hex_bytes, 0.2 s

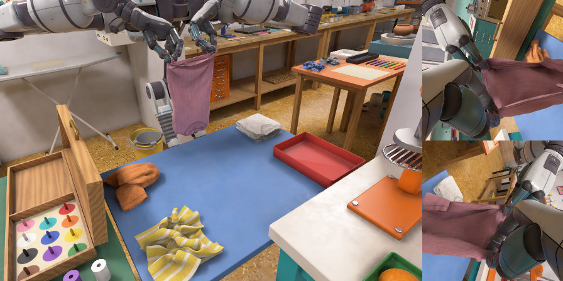R -142 198 863, 37 74 -56, 85 -3 53, 0, tips 21 54 151, 29 71 155, 6 67 152. L -6 193 947, 37 75 -55, 82 2 58, 0, tips 22 -53 151, 25 -72 155, 6 -65 153. Base. Camera 585, -2 51 86, 100 5 0

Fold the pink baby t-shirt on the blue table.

82A80190B800800800FFF80080080080080080080080080082F801912800800800FFF800800800800800800800800800800800800
